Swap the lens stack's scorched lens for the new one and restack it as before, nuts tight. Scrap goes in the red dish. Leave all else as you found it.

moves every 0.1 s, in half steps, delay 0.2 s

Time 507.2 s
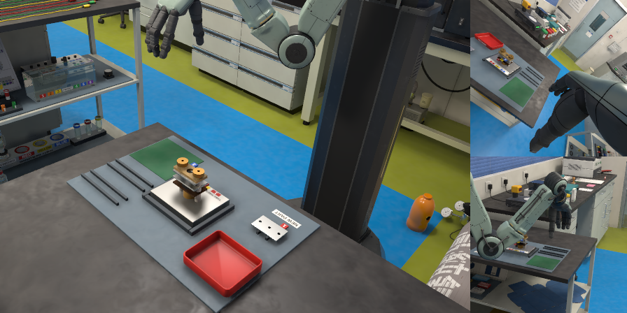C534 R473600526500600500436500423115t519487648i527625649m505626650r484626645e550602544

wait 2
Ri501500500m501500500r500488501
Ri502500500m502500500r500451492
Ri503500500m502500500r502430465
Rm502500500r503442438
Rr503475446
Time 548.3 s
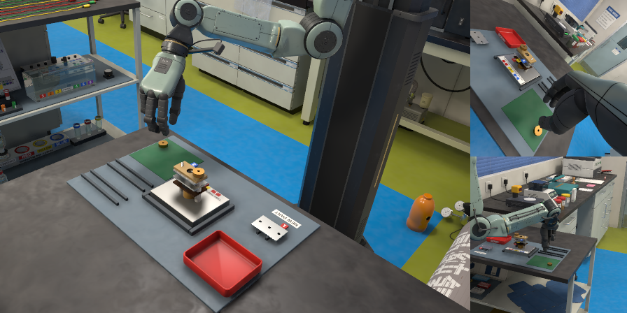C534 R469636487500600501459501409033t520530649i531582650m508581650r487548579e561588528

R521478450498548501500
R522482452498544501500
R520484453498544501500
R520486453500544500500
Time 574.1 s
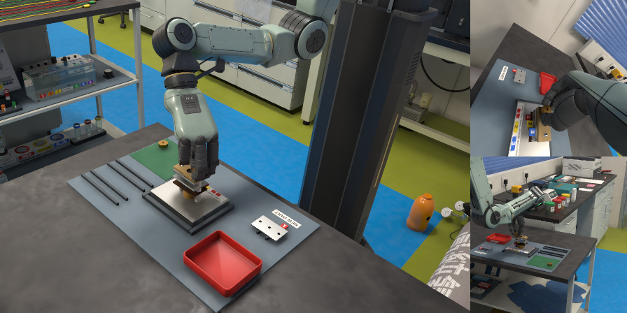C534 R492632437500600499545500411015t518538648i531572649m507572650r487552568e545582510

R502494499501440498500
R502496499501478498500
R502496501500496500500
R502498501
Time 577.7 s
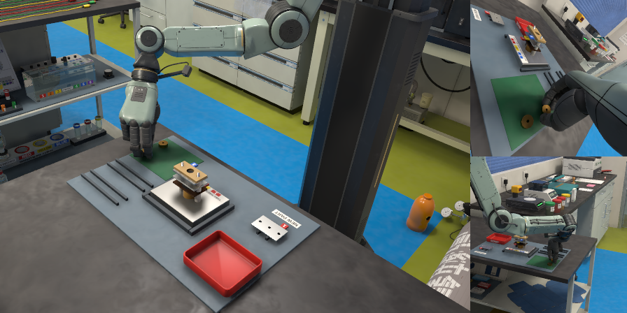C534 R456654486501600500486500401018t519536649i531574650m508573650r487552568e539582526

Rt500494500i500507500m500508500r500499502
R500498500t501491500i500510500m500510500r500498506
R500484500t501490500i500511500m500511500r500499506
R501464498t501490500i500511500m500511500r500499507
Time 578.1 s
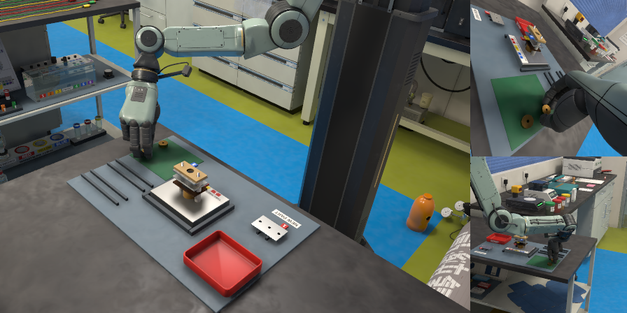C534 R456654486501600500486500401024t518534649i531577650m508577650r487552568e539582526

R506440490500494500500t500489500i499511500m500511500r500499506
R515424479500486500500t500489500i499511500m500511500r500498505
R528422459500476500500t500489500i500511500m500510500
R543428438499462498500t500489500i500511500m500510500
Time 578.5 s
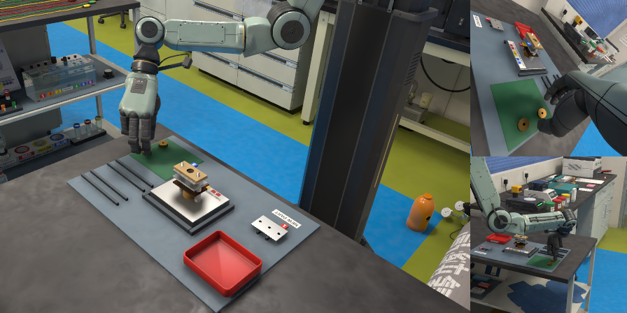C534 R456646485500600500488500401052t519521649i531592650m508592650r487549577e540582526

R552440425499454498500i500507500m500507500
R554454418499450498500i500503500
R557466415499448498500
R559472415499446498500
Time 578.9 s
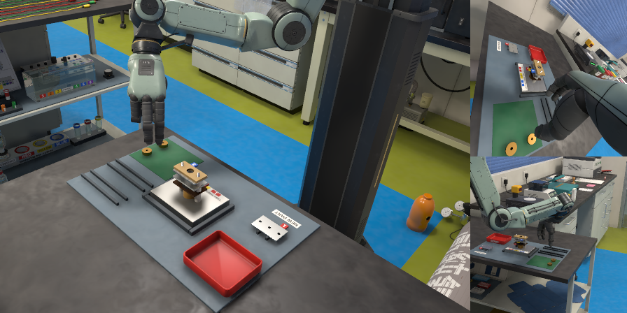C534 R463632475500600500510500400076t519509649i531604650m508603650r487548579e539582522

R561480412499446498500
R561490412499446498500
R552506425499454498500
R540518441499464498500
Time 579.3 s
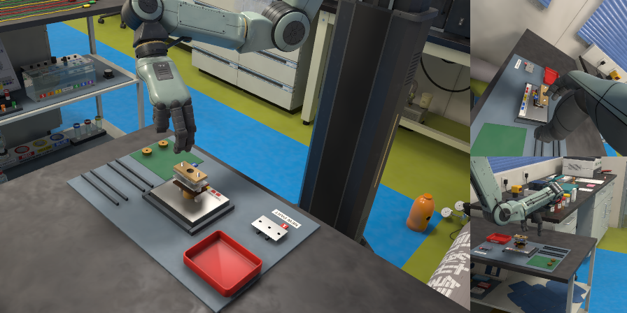C534 R478624454500600501552501415080t519506649i531606650m508605650r487548579e535579512

R524532466498480499500
R509542489498494499500
R502542501
R499532502
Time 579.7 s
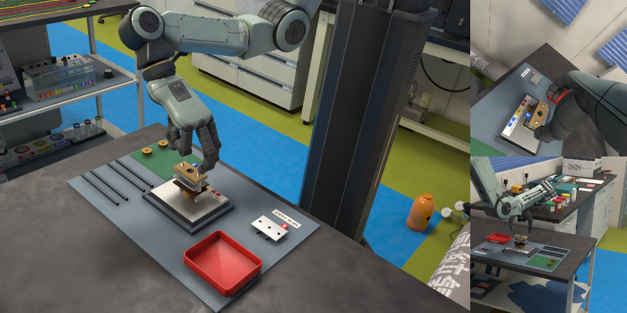C534 R487627442500600501573501431080t519507649i531606650m508605650r487548579e533576504

R498518501
R500508500
hold
hold
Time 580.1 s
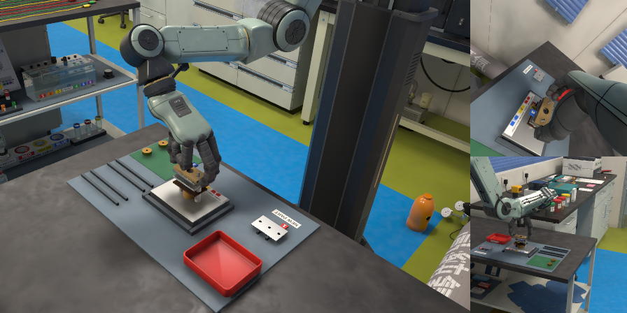C534 R487635441501600500573500432080t519506649i531606650m508605650r487548579e533576504

R500500500t500501500i500498500m500499500
R500504500t500505500i500495500m500495500
Ri500494500
Rt500505500i500494500m500495500
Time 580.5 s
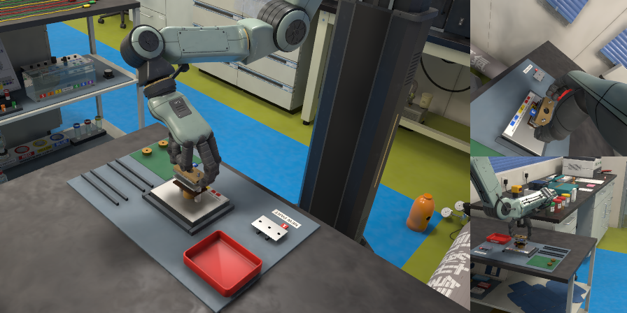C534 R487635441501600500573500432079t519507649i531604650m508605650r487548579e533576504

Rt500504500i500495500m500495500
Rt500499500i500499500m500495500
Rt500502500i500499500m500499500
Rt501508500i500496500m500497499r500501498
Rt501514499i499494500m500495499r500500496
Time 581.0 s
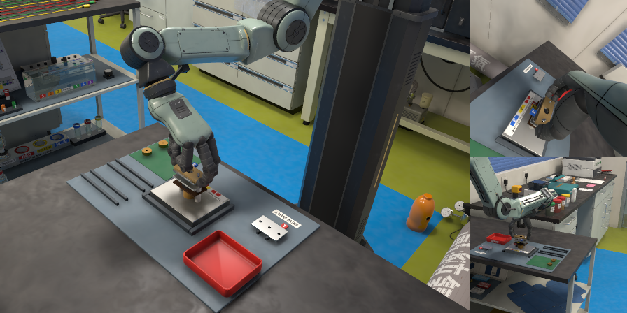C534 R487636441501600500573500432070t519510649i531599650m508599650r487548579e533576504

Rt501515499i499493500m500494499
Rt501515499i499492500m500492499r500500497
R502498499i500491500r500500497
R502486499i500491499r500500497
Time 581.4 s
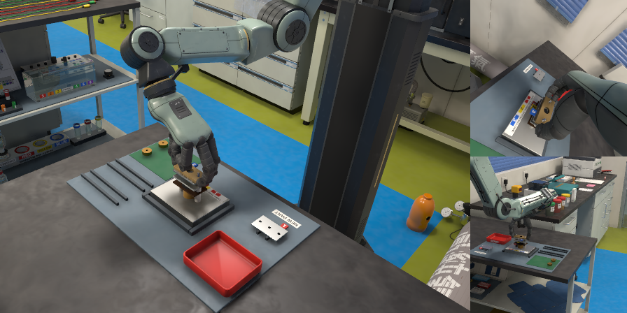C534 R487636441501600500573500432067t520512649i530599650m508599650r487548576e533576504

R500474500t500515499r500501497
R500460500r500501497
R496452501500502500500
R473460508500514500500m499493499r500501497
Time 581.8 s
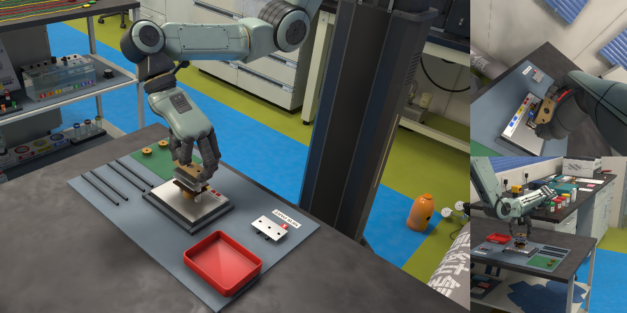C534 R487632441500600500573500432067t519512649i531598650m509598650r487549572e534576504

R448472515500530500500
R427488522499542498500
R414500526500548500500t501515499r500502499
R410508527500550500500
